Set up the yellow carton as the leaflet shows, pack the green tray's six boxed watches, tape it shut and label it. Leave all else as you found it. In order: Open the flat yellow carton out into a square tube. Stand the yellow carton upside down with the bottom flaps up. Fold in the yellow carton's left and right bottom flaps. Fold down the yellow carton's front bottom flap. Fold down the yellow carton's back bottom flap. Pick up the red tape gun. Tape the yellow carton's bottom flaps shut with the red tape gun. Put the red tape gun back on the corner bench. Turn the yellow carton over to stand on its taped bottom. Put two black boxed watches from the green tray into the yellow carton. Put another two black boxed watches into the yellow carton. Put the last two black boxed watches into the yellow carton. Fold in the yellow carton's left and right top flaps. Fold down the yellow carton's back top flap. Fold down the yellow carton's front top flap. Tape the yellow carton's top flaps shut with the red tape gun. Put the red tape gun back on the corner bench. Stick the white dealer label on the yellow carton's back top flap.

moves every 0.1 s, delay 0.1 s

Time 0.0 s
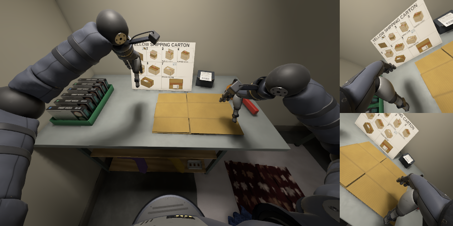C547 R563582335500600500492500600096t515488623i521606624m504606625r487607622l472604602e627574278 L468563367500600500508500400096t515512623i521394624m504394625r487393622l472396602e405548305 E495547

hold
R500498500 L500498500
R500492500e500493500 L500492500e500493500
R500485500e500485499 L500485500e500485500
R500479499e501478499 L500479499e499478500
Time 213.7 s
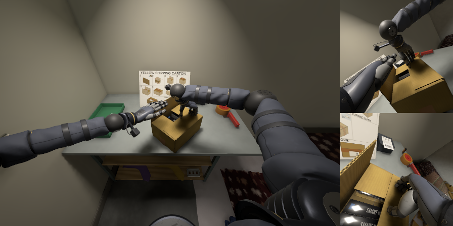C542 R527616382494600496581507558059t515510624i521584626m504584625r487585622l473587609e580558331 L485606359546584530445553436030t556396574i526356597m504346602r482355597l460377585e392556280 E481541

L479498522496515496500e538459520
L480507522495518496500e534496521
Rm499500501 L483515522495519496500e530528523
Ri500502500 L489517516496515498500e523534518
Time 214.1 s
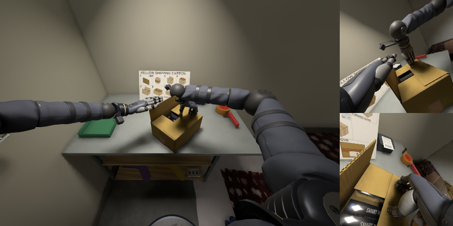C542 R527616382494600496581507558060t515510624i521584625m504584625r487585622l473587609e580558331 L477604367555582516435554446030t556396574i526356597m504346602r482355597l460377585e405538289 E481541

L495510507497507499500
L499502502
Rm500501501
hold
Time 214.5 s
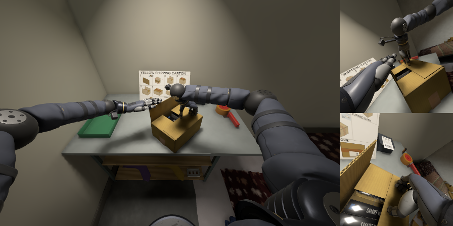C542 R527616381494600496581507558059t515510624i521584625m504584625r487585622l473587609e580558331 L474608370559581504429553453030t556396574i526356597m504346602r482355597l460377585e412547293 E481541

hold
Ri500502500
Rm500501501 L501500502
hold
hold
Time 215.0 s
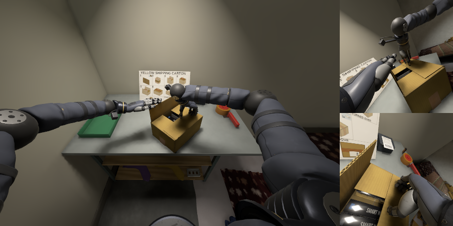C542 R527616382494600496581507558060t515510624i521584625m504584625r487585622l473587609e580558331 L474608371559581504430553453030t556396574i526356597m504346602r482355597l460377585e412547293 E481541

hold
L504511500500501500500
L507520499e500519501
L512519493501503501500e496518499
L514513488502504502500e493510497
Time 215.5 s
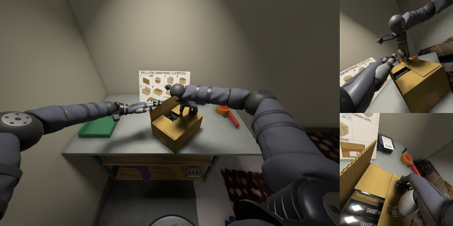C542 R527616382494600496581507558060t515510624i521584625m504584625r487585622l473587609e580558331 L476612370559581504429553454030t556396574i526356597m504346602r482355597l460377585e412550294 E481541

Rm501501501 L517510485503508504500m500500499e498505500
Re500502500 L518513484504512506500r501501501e505506502
Re500502500 L518518486505514508500m500502502r503502502e510509505
L517522488505514509500i501500500r504503504e513512506
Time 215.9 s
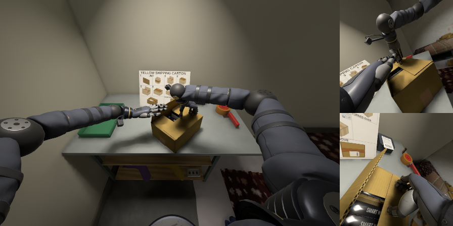C542 R527616382494600496581507558060t515510624i521585625m504585625r487585622l473587609e580558331 L482616365555583503423552464031t556396574i527356597m505345600r478353594l460377585e411553293 E481541

L513525490504512512500m499502502r505503504e513509506
R500506501 L510527492503509514500m499502503r506503504e512503504
L506528495503506515500i499500499m498502503r506504505e513501506
L503527497503505515500i500498498e512503506
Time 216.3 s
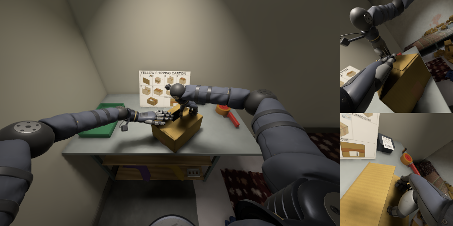C542 R527616382494600496581507558060t515510624i521585625m504585625r487585622l473587609e580557331 L485625361544590502412543480030t556396574i527356597m505347602r481353594l460377585e414557294 E481541

L502522499502504511500m498501501r504505506e509504503
Ri500501500 L502515500i500498498r504505506e506507502
Li500498498r503505506e504504501
L501507499i499500500r503505506
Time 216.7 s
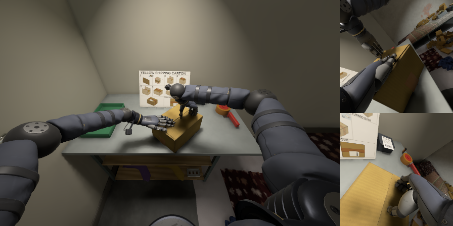C542 R527616382494600496581507558060t515510624i521585625m504585625r487585622l473587609e580557331 L485632360532594505407533485031t556396574i527355596m504345601r483354596l460377585e416559295 E481541

Li500500499
Li500501500m500503504r503505506
R500504501i500500501m500500501 Lm500504504
R500491501 Li500501501m500504505r502505505
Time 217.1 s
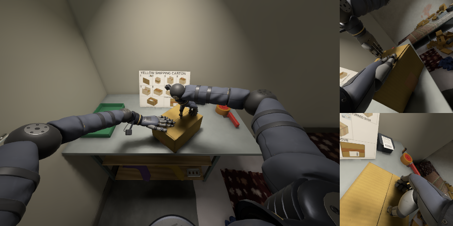C542 R527616382494600496581507558060t515510624i521585625m504585625r487585622l473587609e580558331 L485633360533594505407533485031t556396574i527356596m504345600r483355597l460377585e416560295 E481541

R504479502499500501500t500504500i500496500m500496501r500496500l500496500 Li500500499
R523479510501502501500t500505500i500491499m500494499r500495500l500495500 Li500501500
R544488516502504500500t500505500m500494499r500495500l500495500 Li500500499
R556497521502505499500t500504500m500495499r500495500l500495500 Li500501500
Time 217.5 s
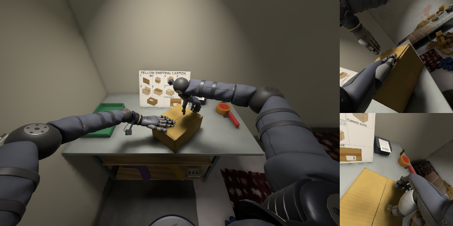C542 R534609384493600496582508556052t515513624i521579625m504580625r488581622l473583609e583555330 L486632360534594505407534485030t556396574i527356597m504345601r483355597l460377585e416560295 E481541

R557502523501506499500i500499500m500499500 Li500500499
R555507523501508499500t501513498i500494499m500497499 Li500500498m501504504
R554510522501510499500t500502500i500499500m500499500 Li500499497
R555513521502510498500t500511499i500494500m500496500 Li500499497r501504504
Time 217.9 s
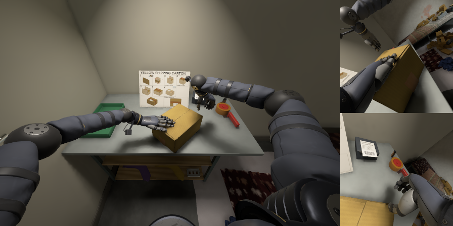C542 R557611393494600499588506547039t516521624i521574625m504577625r488577622l473579609e594554325 L486632360534594505407534485030t556396574i527356597m504346601r483355598l460377585e416560295 E481541

R555516521502510498500t499495501i500503501m500500501 Li500498495m501504505
R554518520502511499500 Li500497494
R553519520502512499500 Li501497494m501505506r501504505
R553521518503512499500 Li501496493
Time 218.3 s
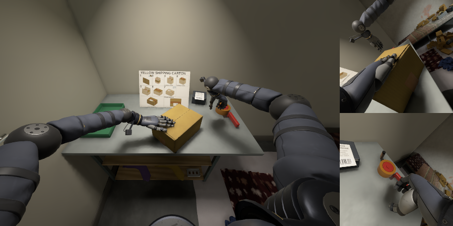C542 R580617401496600502594503533042t515519624i521575626m504576625r488577622l473579609e598557322 L485633360533594505407534485031t556396574i527355595m504345600r483355597l460377585e416560295 E481541

R552522518504512499500 Li501497495m501505505
R553522516504512499500 Li500499499
R552523516505511499500 Lm501506506
R552523515506511499500 Li499500500m500506507
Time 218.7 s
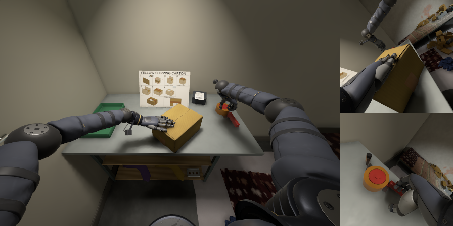C542 R603626408498600507599501516044t515518624i521576626m504576625r488577622l473579609e597561322 L485633360533594505407534485032t556396574i527354594m504345600r483355597l460377585e416560295 E481541

R549522512506511500500 Lm500507507
R530515507504507500500 Li500501501
R510506504 Li500502502m501507508
hold
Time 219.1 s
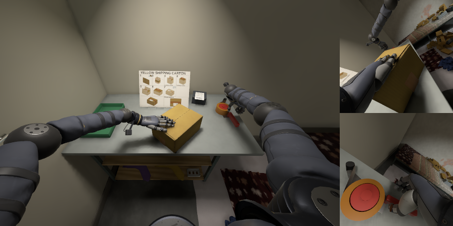C542 R620633412499599514600500504044t515518624i521576626m504576626r488577622l473579609e590567325 L485632360533594505407534485031t556396574i527355595m504346600r483355597l460377585e416560295 E481541

Lm501507508r500505505
Li500501501
Lm501508508
R499507501 Li500501502
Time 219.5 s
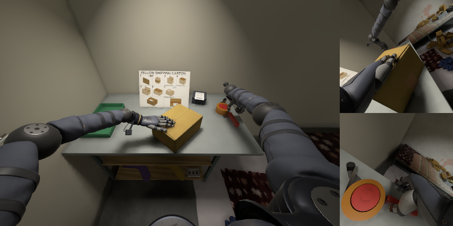C542 R619633412499599514600500504044t515518624i521576626m504576626r488577622l473579609e590567325 L486632360533594505407534485030t556396574i527356596m504346601r482355598l460377585e416560295 E481541

R498517501500499500500
R498522501 Li500501501m501507508
R500519501500499500500 Li500503502
R500515501 Li500501500
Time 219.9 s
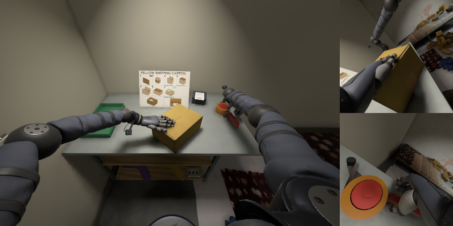C542 R619640412499599514600500505044t515518624i521576626m504576626r488577622l473579609e587570326 L486632360534594505407534485030t556396574i526356597m504346601r482356598l460377585e416560295 E481541

R500514501
R499511501 Li501500498r501503504
R500506501 Li501500498m501507507r501503503
Li501500498
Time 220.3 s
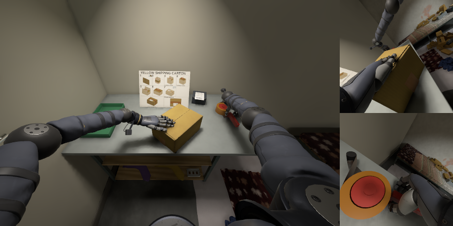C542 R619644412499599514600500506044t515518624i521576626m504576626r488577622l473579609e583574327 L486632360534594505407534485029t556396574i527357598m504347602r482356598l460377585e416560295 E481541

Li500500498
Rt500506500i500494500m500495500r500495500l500495500 Li500500497
hold
Ri500494500m500495500r500495500l500495500 Li500502499
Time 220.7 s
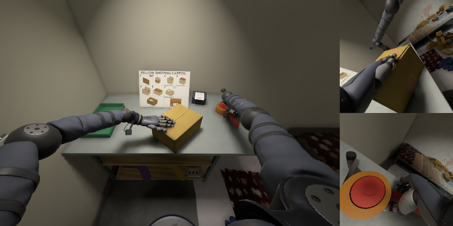C542 R619645413499599514600500506039t515520625i521573626m504574626r488575622l473576609e582574327 L486632360534594505407534485030t556396574i527357597m504347602r483356598l460377585e416560295 E481541

Rt500504500i500494500m500495500r500495500l500495500 Li501500498
Rt500504500i500494500m500495500r500495500l500495500 Li500501502r500503504
Rt500504500i500494500m500495500r500495500l500495500
Rt500505500i500494500m500494500r500495500l500495500
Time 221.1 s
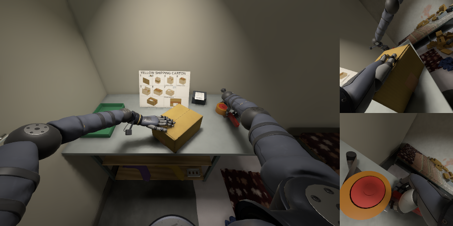C542 R619644413499599514600500506026t515525625i521566626m504568626r488568622l473570609e582574327 L486632360533594505407534485030t556396574i527357596m504346601r482355598l460377585e416560295 E481541

Rt500505500i500494500m500494500r500495500l500495500 Li500500501m502508508r500503503
R500501500t500505500i500499500m500494500r500495500l500495500
Rt500501499i500497499m500499499r500494500l500495500 Li500500501
Rt501514496i499491497m500497498r500493500l500493500 Li500501502
